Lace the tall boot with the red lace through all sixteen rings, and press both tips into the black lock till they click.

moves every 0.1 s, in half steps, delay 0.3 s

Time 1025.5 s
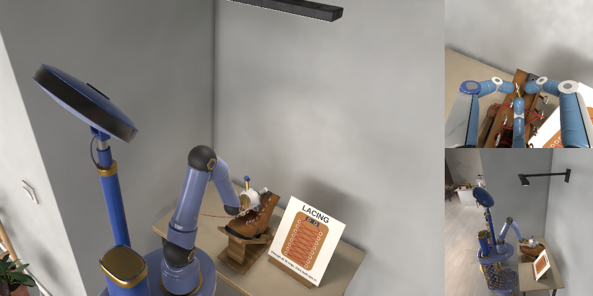C536 R547785557551541576578513439022t500482633i516509632m482510630e486686489

R491492487
hold
hold
Rm501500500
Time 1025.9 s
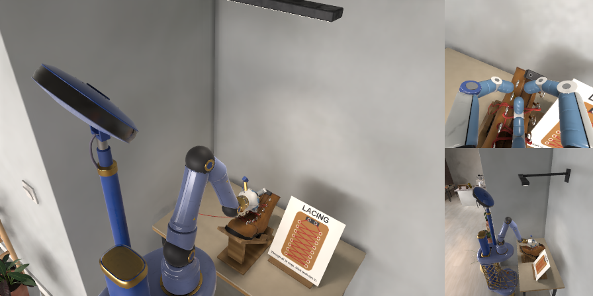C536 R545783554551541576578513439021t500482633i515509632m483510633e484684485

hold
hold
hold
hold
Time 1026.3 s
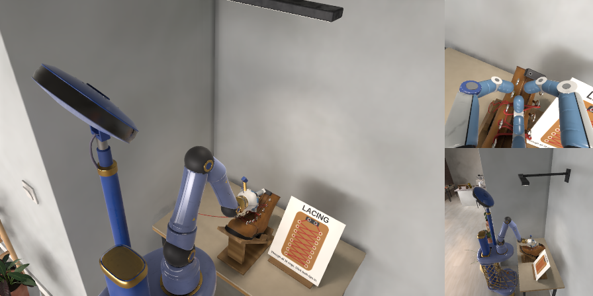C536 R545783554551541576578513439020t500482633i515509632m484509633e484684485

hold
hold
Re508500493
Re519498482
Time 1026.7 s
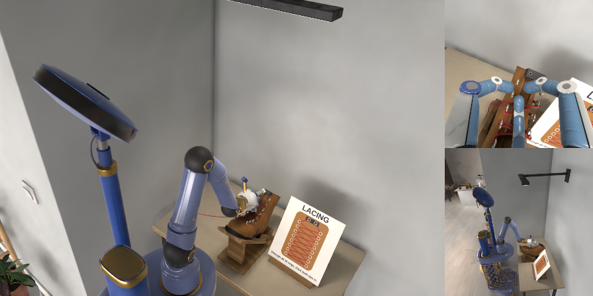C536 R545783554551541576578513439020t500482633i515509632m485509633e484684485

R501500498e523498478
Re524500476
Re524500476
Re526500477
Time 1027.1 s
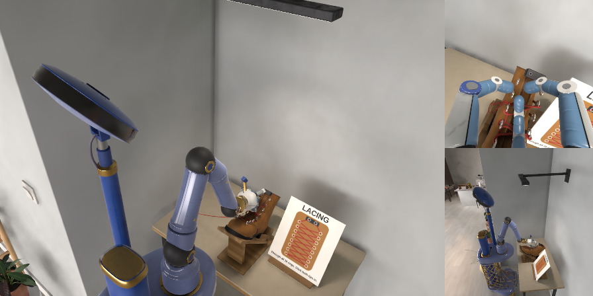C536 R545783554552541575578513439020t500482633i515509632m485509633e487684482

Re527502475
Re528502473
Re528504473
Re530504472
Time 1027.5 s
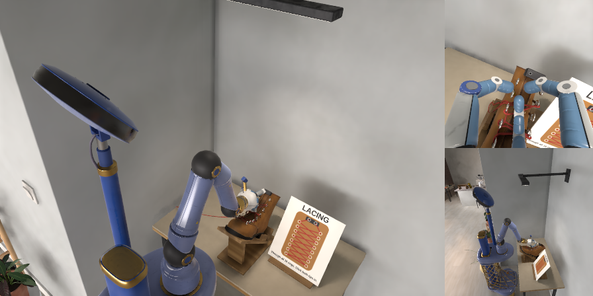C536 R545783554552541575578513439020t500482633i515509632m485509633e492684477

Re533508471
R500498500e536510468
R496494500497498501500t500496500i504502500m496502500e517502468
R489480495487496501500t500495500e456480480
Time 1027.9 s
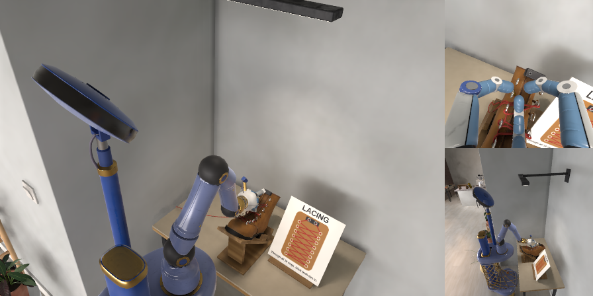C536 R545783554552541575578513439020t500482633i515509632m485509633e498685471

R483470494474496504500m496502500
R479470497466496513500
R481478503461498520500
R487486505458498525500
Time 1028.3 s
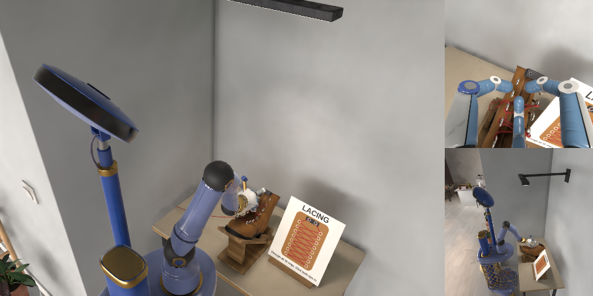C536 R543779553550549572579508440028t500478633i519511632m481511633e491682467

R484490510460498530500
R486494511460498530500
R489496510459500528500
R489500510459502523500
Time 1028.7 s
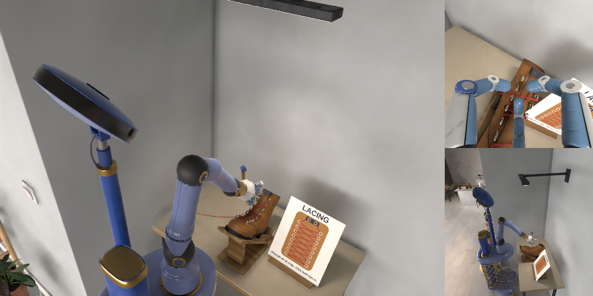C536 R539777554538574555579504439029t500477633i519511632m480511633e479679467

R486508511459502514500
R483516514458504496500
R480522520458504481500
R479526521457504474500
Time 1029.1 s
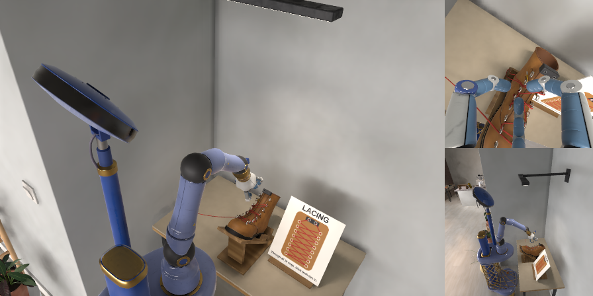C536 R536777555525591534579501438029t500477633i519511632m480511633e486682473

R480528520458506472500
R483530519458506472500
R483532519458504470500
R484536517458504470500
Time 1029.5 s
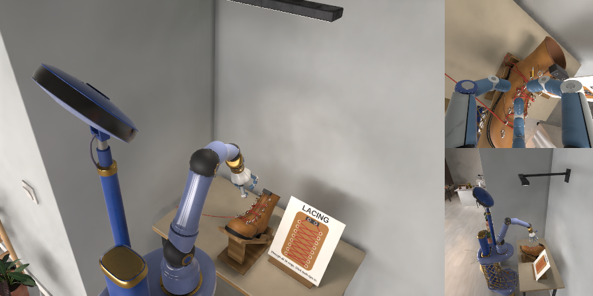C536 R532782558539592500574469440029t500477633i519511632m480511633e490687489

R487540514461506469500
R491546509462508468500e494576596
R497550507465508467500
R500552504465508467500
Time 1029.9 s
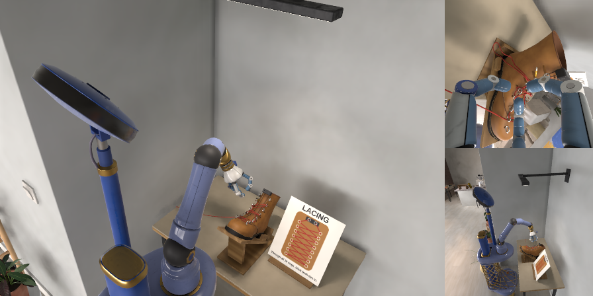C536 R530787561554580476563442449029t500477633i519511632m480511633e490698509

R501552503465508467500
R504552502465508467500
R507552499465508465500e467614568
R511554496465508465500e453620560
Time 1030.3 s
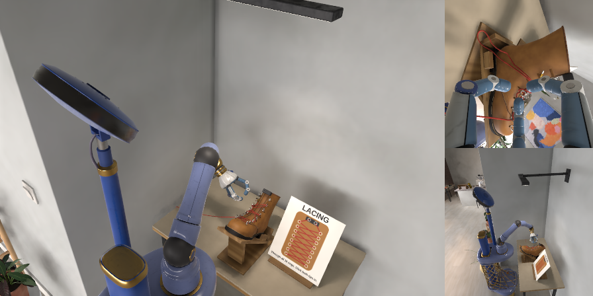C536 R530797562568556453543417464029t500477633i519511632m480511633e487717527

R511552494471506467500e447616549
R511540494479504473500e457594531
R510526493486502483500e473564516
R504512495493500492500
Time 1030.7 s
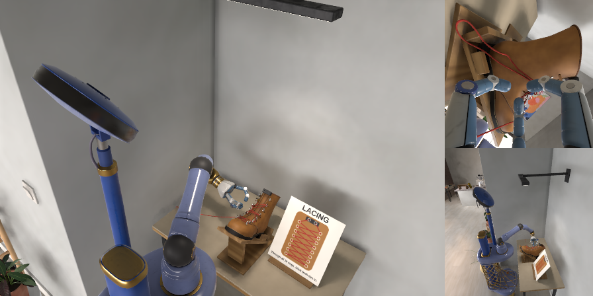C536 R532807561574524437519403485029t500477633i519511632m480511633e478742540

hold
hold
hold
R505494502509500495500t500505500i497498500m504498500e491494500
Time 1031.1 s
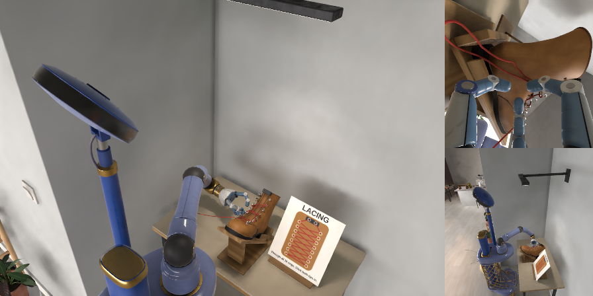C536 R533812560575510435508401494029t500477633i519511632m480511633e475751542

R512484503517500488500t500506500i496498500
R515474505526498481500t500506500i496498500m505497500e486474496
R519468506534498478500t500500499i499500499m501499499e487466494
R521464507539496476500t500502498i497498498m504498498
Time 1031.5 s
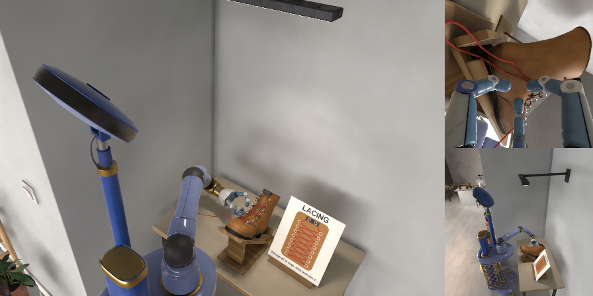C536 R534811560575511435506401489026t500479633i518511632m482510633e473749542

R521464507540496474500t500501500i499499500m501499500
R521464507539498472500t500501499i498498499m503499499
R522464505539498472500t500504498i494497497m506497497
R522468505536498474500t500500501i499500501m500500501e442494498
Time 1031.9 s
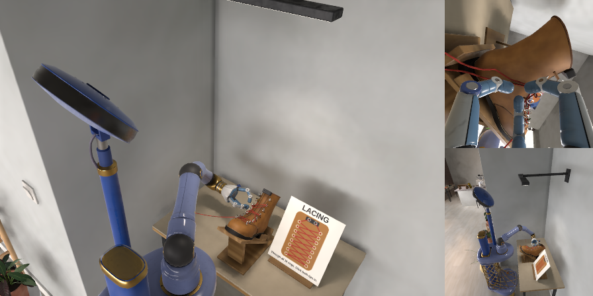C536 R538804562579514440490407465018t500483632i515509631m486508632e471742541

R520468505534498478500t500501500i499500500m501499500e401518501
R512472508526496481500t500498502i503501503m497502502e412526500
R507480508517496488500t500499501m498501501e449516497
R505492502509498495500e475508497
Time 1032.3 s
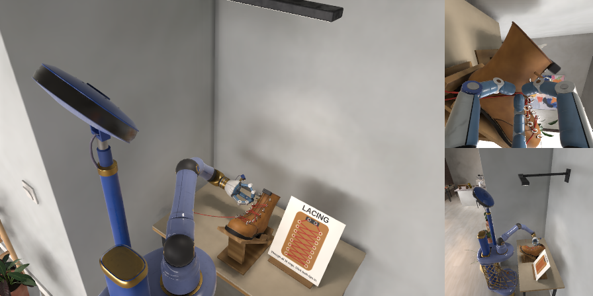C536 R543797563582514444473424441012t500485631i512507631m489507631e460740540

hold
hold
hold
Rt500504504
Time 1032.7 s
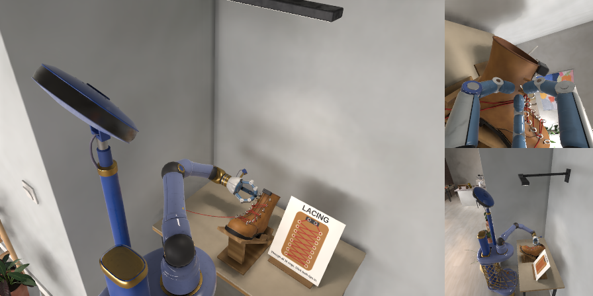C536 R545794564584514447469433433016t500484633i514508633m487508632e453743540

hold
Rt500509497
Rt500510495
Rt500510495
Rt500510494
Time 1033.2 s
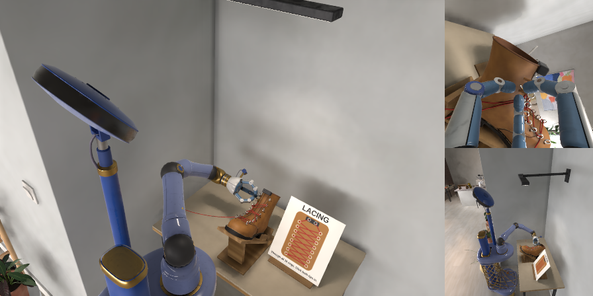C536 R544794564584514447469433433014t500487636i514508633m486508632e453743540

Rt500509494
Rt500509494
Rt500509493
Rt500509493
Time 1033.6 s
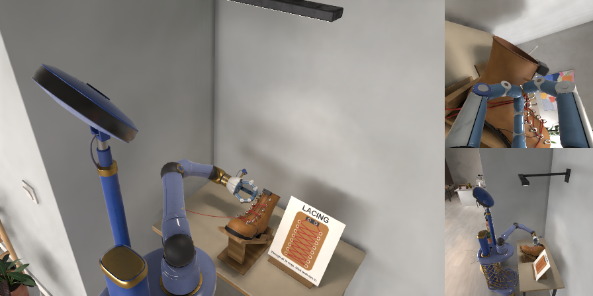C536 R544794564584514447469433433005t500500629i514508633m486508632e453743540

Rt500508492
Rt500508492
Rt500507492
R505498498t500507492
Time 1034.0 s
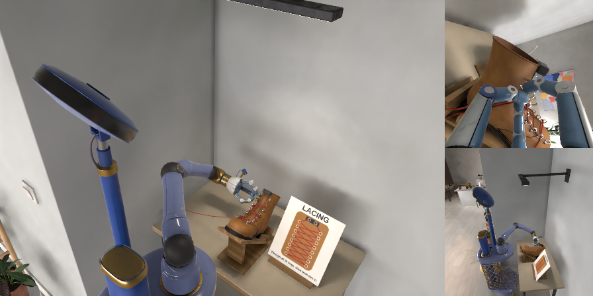C536 R544794564584514447469433433013t500512619i514508633m486508632e453743540

R510498493t500507491e494504499
R513498491t500506491e491506500
R512496492t500506491e491508500
Rt500505492
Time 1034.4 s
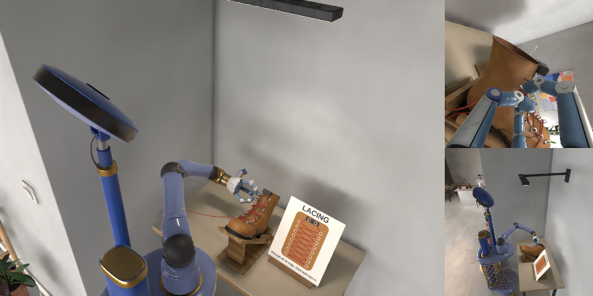C536 R545794564584514447469433433018t500519611i514508633m486508632e453743540

Rt500503495
Rt500502498
Rt500501501
hold
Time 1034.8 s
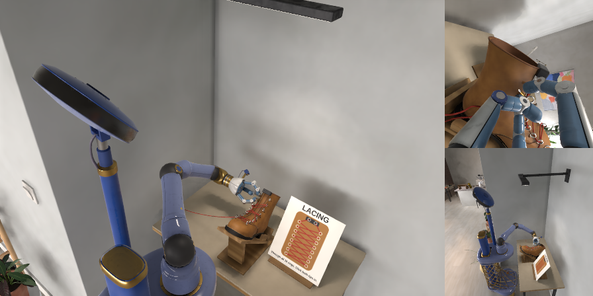C536 R547794562584514447469433433023t500527599i514508633m486508632e452744540

R501500498
R503500497t500499499e493508501
Rt500499499e490512502
R503500499
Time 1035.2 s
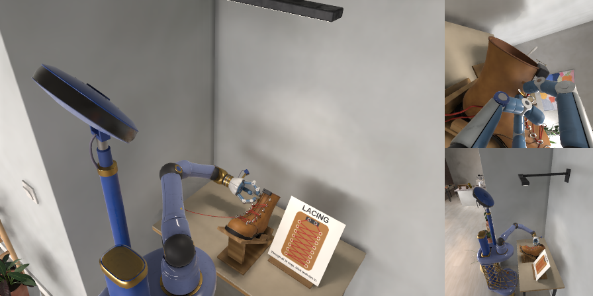C536 R547794562584514447469433433024t500528600i514508633m486508632e452744540

R503500497t500499498e493510501
R503500497t500500499e491512500
hold
hold
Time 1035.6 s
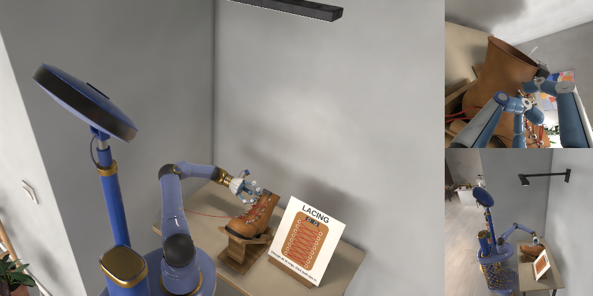C536 R548794562584514447469433433023t500527599i514508633m486508632e450746540

Rt500500501
Rt500501502
hold
R503500499t500500498
Rt500499499e496506500
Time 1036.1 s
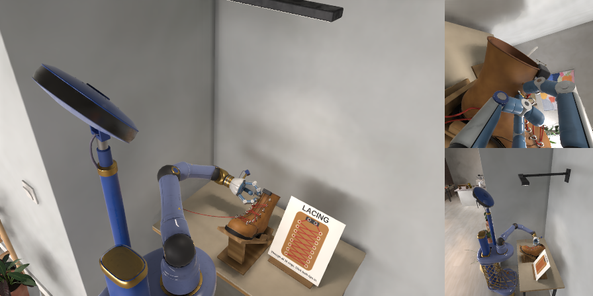C536 R548794562584514447469433433023t500527599i514508633m486508632e449747540

hold
R501498498t500499499
Rt500500499
hold
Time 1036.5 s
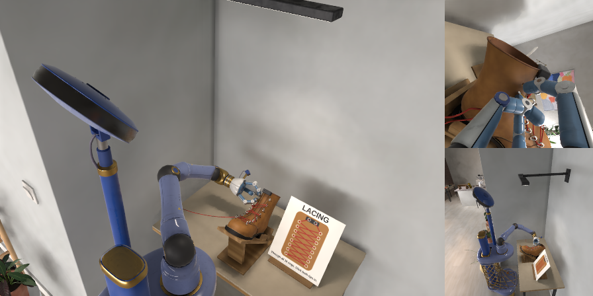C536 R548794562584514447469433433023t500527598i514508633m486508632e449748540

Rt500500501
Rt500500502
Rt500501502i496498501m503498501
hold
Rt500500498m504498500
Rt500499499m505497499
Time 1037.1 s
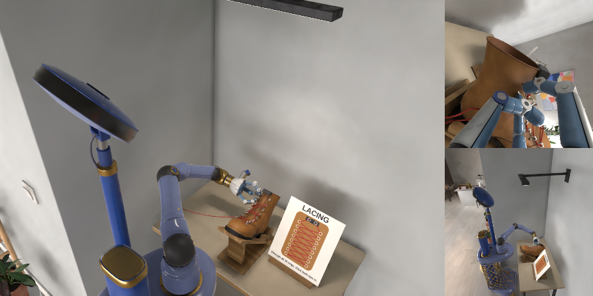C536 R548794562584514447469433433023t500527599i514507633m486508632e449747540

Rt500499499m505497498
Rt500499499m505497498
Rt500500499m505497497
Rt500501500m505497498
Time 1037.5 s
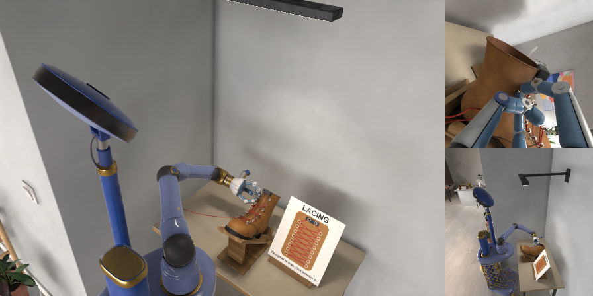C536 R548794562584514447469433433016t500527598i510505633m491505633e449747540

Rm505497497
Rt500501502m505497498
Rt500500502m505498497
Rm505498497
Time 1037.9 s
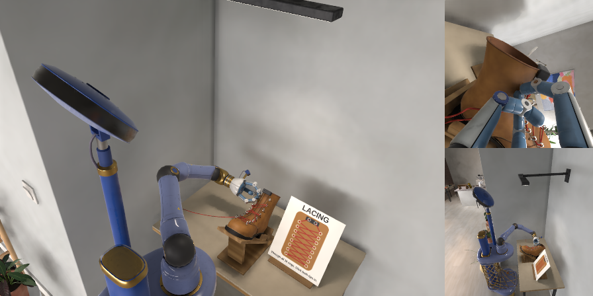C536 R548794562584514447469433433012t500527598i510505633m496502630e449747540

Rt500499499m506498497
R497500501t500477525i497499499m493505503
R491498505t500460533i503502500m487509504e489510500
R485496509t500463528i503502499e483516499
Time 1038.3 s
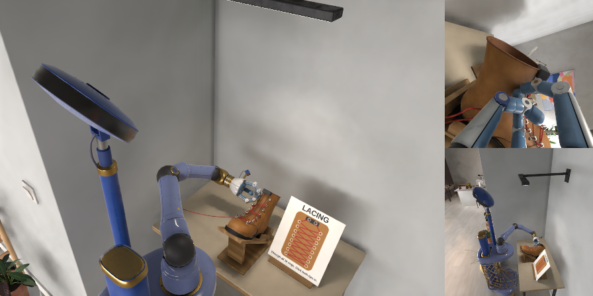C536 R548794562584514447469433433011t500528600i510505633m499499629e449747540

R483496508501500498500t500477513e488514501
R489498506t500488505e492506499
R495498502e497504501
R500498500500502500500e500504500
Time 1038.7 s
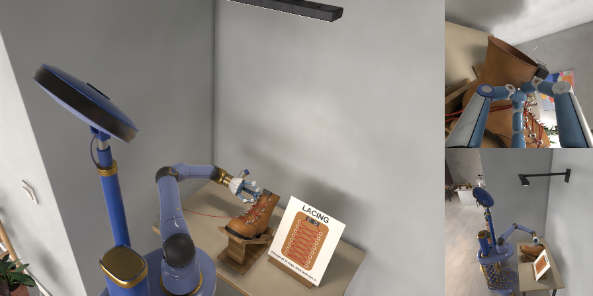C536 R545793563584514447469433433010t500490631i513507633m487507633e446750540

hold
R500500500
hold
R500500500498494499500
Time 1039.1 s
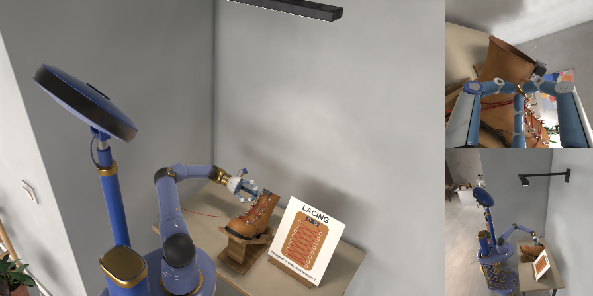C536 R545793563583514447468433433014t500485632i513508633m487507633e446750540

R500498500495486498500e465510491
R498494499490476498500e438522483
R498492499485466495500e421534475
R500490500484460493500e415542469
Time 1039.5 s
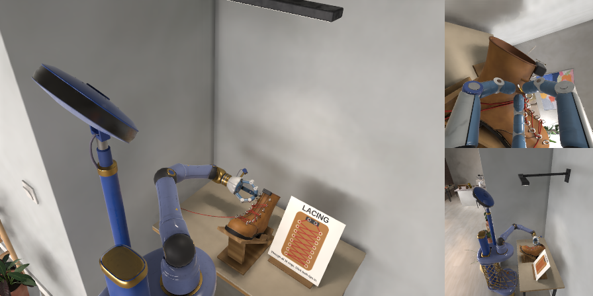C536 R545793564586512450471432433014t500485632i513508633m486508633e443751539

R501492498485462493500e422546465
R503494497489472495500e443540475
R510500498495486498500
R512502499498494499500
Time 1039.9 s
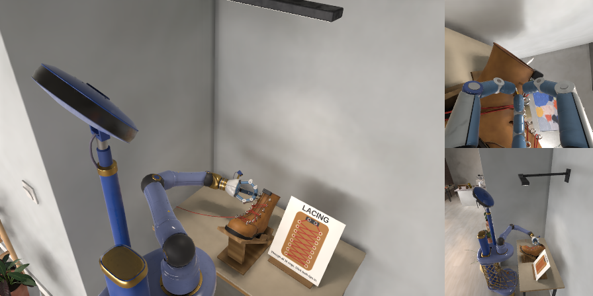C536 R545792564595505470483426434014t500485633i513508633m486508633e426759533

Re496510498
hold
hold
hold
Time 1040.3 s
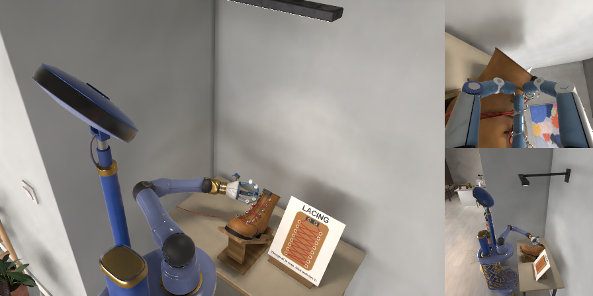C536 R547792564598503479488424436014t500485633i513508633m487507633e424763532

hold
R503500499
R505500498
R500500500m500501500
R500498500
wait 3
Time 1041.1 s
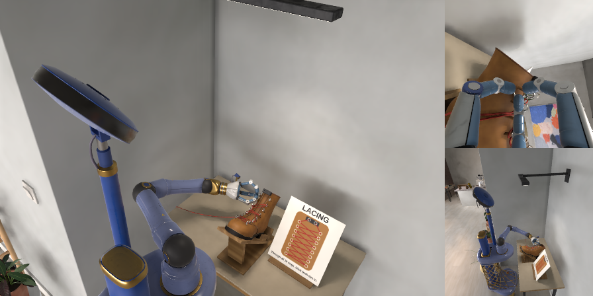C536 R547792564598503479488424436014t500485633i513508633m487508632e424763532

hold
R501502503
R501502507
R503504508
R503504508497500501500
R503506508
R501506507
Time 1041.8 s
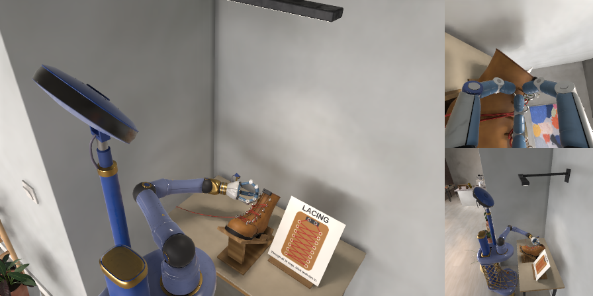C536 R547792565598503479488424436015t500485633i513508633m487508632e424764532

R502508505
R502508505e497528497
R503508503e497530497
R501508503e502512501
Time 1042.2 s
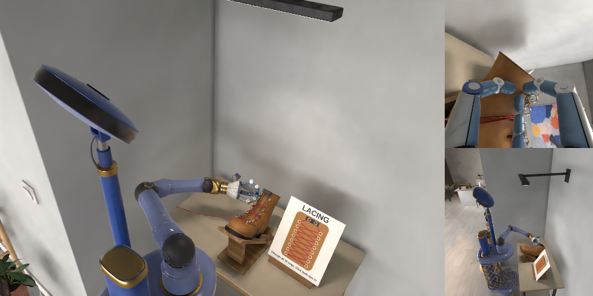C536 R548793566598503479489424437015t500485633i513508633m487508633e426764533

R502510501
R502508501
R500504500
R500502500
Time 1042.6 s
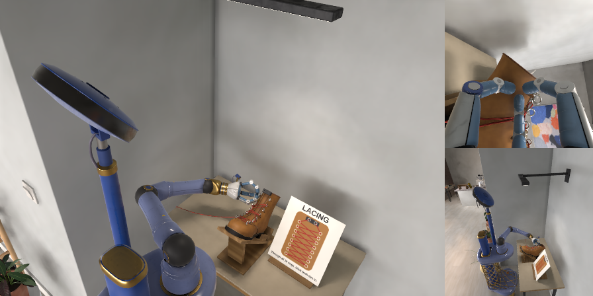C536 R548796567598503479489423437015t500485633i513508633m487508633e426769533

hold
hold
R494498504495500502500
R488498508486500502500
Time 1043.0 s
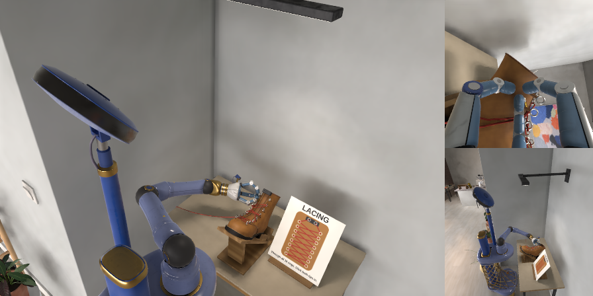C536 R548796567598503479489423437015t500485633i513508633m487508633e426769533

R490498507469502506500
R497498503454502510500
R500498500448502514500
R499498497446502513500
